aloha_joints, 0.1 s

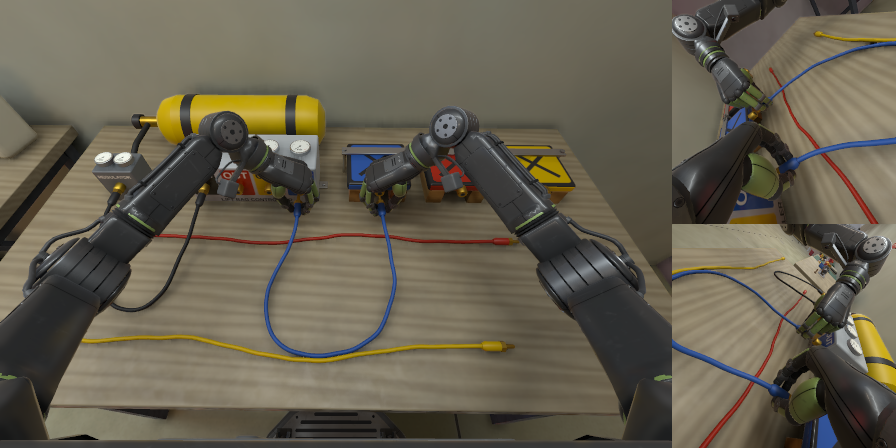R joints 52 24 -43 75 79 -83 -58, 527 -97 904, 2 -1 -100, -1 100 -1, 11, tips 15 31 124, 24 57 126, 7 57 125, -10 43 56, -22 41 51. L joints 52 25 -47 77 79 -78 -57, 530 86 901, 7 0 -100, 0 100 0, 11, tips 16 -35 123, 23 -61 125, 7 -61 124, -10 -43 56, -22 -41 51. Torso joints 458. Base. Head 0 53. Camera 99 0 1418, 60 0 -80, 0 -100 0
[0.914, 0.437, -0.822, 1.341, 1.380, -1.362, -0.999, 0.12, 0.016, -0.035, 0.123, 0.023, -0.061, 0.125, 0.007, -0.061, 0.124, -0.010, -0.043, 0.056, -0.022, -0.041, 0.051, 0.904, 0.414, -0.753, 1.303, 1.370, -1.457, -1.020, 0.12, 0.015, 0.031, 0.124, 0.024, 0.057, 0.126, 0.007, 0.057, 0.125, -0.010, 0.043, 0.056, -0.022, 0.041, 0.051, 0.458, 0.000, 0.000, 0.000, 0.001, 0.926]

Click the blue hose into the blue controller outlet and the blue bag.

[0.914, 0.437, -0.822, 1.343, 1.380, -1.361, -0.996, 0.00, 0.018, -0.052, 0.117, 0.022, -0.053, 0.122, 0.006, -0.054, 0.121, -0.011, -0.043, 0.055, -0.021, -0.041, 0.051, 0.904, 0.415, -0.753, 1.305, 1.370, -1.456, -1.018, 0.00, 0.018, 0.052, 0.117, 0.022, 0.049, 0.123, 0.006, 0.047, 0.120, -0.010, 0.043, 0.055, -0.021, 0.041, 0.052, 0.458, 0.000, 0.000, 0.000, 0.001, 0.926]
